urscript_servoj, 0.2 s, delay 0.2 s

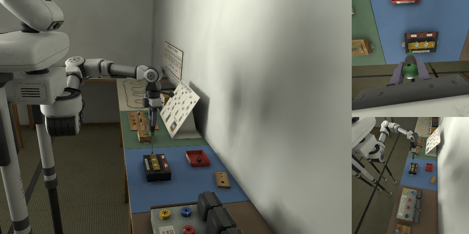R joints -98 108 79 120 68 89 -40, 573 221 232, 1 -1 -100, 27 -96 1, 31. Torso joints 665. Base. Camera 491 -907 709, 16 92 -37, 99 -14 7
servoj([-1.7053, 1.8901, 1.3834, 2.0975, 1.1948, 1.5516, -0.6952])
rq_move(183)
set_torso([0.665])
set_base([0.000, 0.000, 0.0000])

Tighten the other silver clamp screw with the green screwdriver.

servoj([-1.7011, 1.9051, 1.3895, 2.1026, 1.1913, 1.5335, -1.6008])
rq_move(205)
